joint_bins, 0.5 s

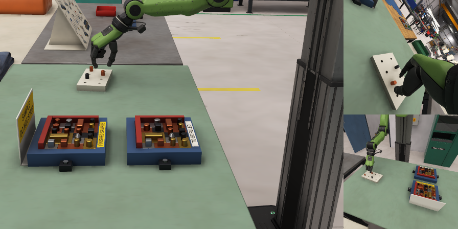R joints 28 0 57 -46 -22, 644 -170 62, 7 -23 -97, 95 30 0, 20, tips 14 23 124, 15 71 125, 6 44 74, -10 40 66. Torso joints 933. Base. Camera 707 1435 558, -18 -90 -39, -98 18 4

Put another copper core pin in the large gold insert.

129 128 118 136 128 30 128 133 128 128 124 128 128 128 128 128 128 128 128 128 128 128
